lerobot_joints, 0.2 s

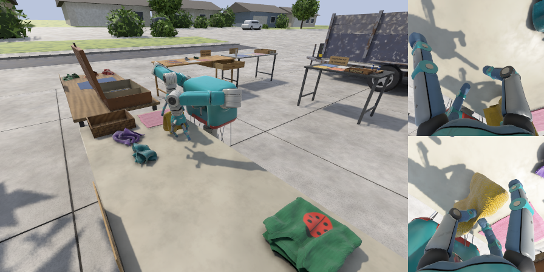R joints 125 16 -81 76 -61 87 -5, 381 98 167, 0 0 -100, -1 -100 0, 5, tips 0 -7 121, 76 0 122, 0 12 122, -76 0 122. L joints 105 76 -88 105 -67 90 48, 444 307 117, -10 0 -100, 100 -1 -10, 37, tips 0 25 123, 94 0 110, 0 -25 123, -96 0 108. Torso joints 299. Base. Camera 892 1174 640, -50 -72 -49, -82 58 -1
{"right_j1.pos": 125.2, "right_j2.pos": 16.4, "right_j3.pos": -81.3, "right_j4.pos": 76.1, "right_j5.pos": -60.6, "right_j6.pos": 86.7, "right_j7.pos": -5.0, "right_grip.pos": 4, "right_thumb_x.pos": 0.0, "right_thumb_y.pos": -7.1, "right_thumb_z.pos": 121.4, "right_index_x.pos": 75.6, "right_index_y.pos": 0.0, "right_index_z.pos": 122.2, "right_middle_x.pos": 0.0, "right_middle_y.pos": 11.6, "right_middle_z.pos": 121.6, "right_ring_x.pos": -75.8, "right_ring_y.pos": 0.0, "right_ring_z.pos": 122.0, "left_j1.pos": 105.3, "left_j2.pos": 76.4, "left_j3.pos": -88.1, "left_j4.pos": 104.7, "left_j5.pos": -67.0, "left_j6.pos": 89.9, "left_j7.pos": 47.8, "left_grip.pos": 29, "left_thumb_x.pos": 0.0, "left_thumb_y.pos": 25.3, "left_thumb_z.pos": 123.1, "left_index_x.pos": 94.4, "left_index_y.pos": 0.0, "left_index_z.pos": 110.2, "left_middle_x.pos": 0.0, "left_middle_y.pos": -25.0, "left_middle_z.pos": 123.4, "left_ring_x.pos": -96.2, "left_ring_y.pos": 0.0, "left_ring_z.pos": 108.4, "t1.pos": 298.7, "forward.pos": 0.0, "left.pos": 0.0, "turn_left.pos": 0.0}

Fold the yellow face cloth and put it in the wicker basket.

{"right_j1.pos": 125.2, "right_j2.pos": 16.4, "right_j3.pos": -81.3, "right_j4.pos": 76.1, "right_j5.pos": -60.6, "right_j6.pos": 86.7, "right_j7.pos": -5.0, "right_grip.pos": 0, "right_thumb_x.pos": 0.0, "right_thumb_y.pos": 6.8, "right_thumb_z.pos": 112.5, "right_index_x.pos": 75.5, "right_index_y.pos": 0.0, "right_index_z.pos": 122.2, "right_middle_x.pos": 0.0, "right_middle_y.pos": -8.2, "right_middle_z.pos": 108.5, "right_ring_x.pos": -75.5, "right_ring_y.pos": 0.0, "right_ring_z.pos": 122.1, "left_j1.pos": 105.3, "left_j2.pos": 76.4, "left_j3.pos": -88.1, "left_j4.pos": 104.6, "left_j5.pos": -67.0, "left_j6.pos": 89.9, "left_j7.pos": 47.8, "left_grip.pos": 29, "left_thumb_x.pos": 0.0, "left_thumb_y.pos": 25.4, "left_thumb_z.pos": 123.1, "left_index_x.pos": 96.4, "left_index_y.pos": 0.0, "left_index_z.pos": 108.2, "left_middle_x.pos": 0.0, "left_middle_y.pos": -25.5, "left_middle_z.pos": 123.4, "left_ring_x.pos": -96.3, "left_ring_y.pos": 0.0, "left_ring_z.pos": 108.4, "t1.pos": 298.7, "forward.pos": -0.2, "left.pos": 0.0, "turn_left.pos": 0.0}
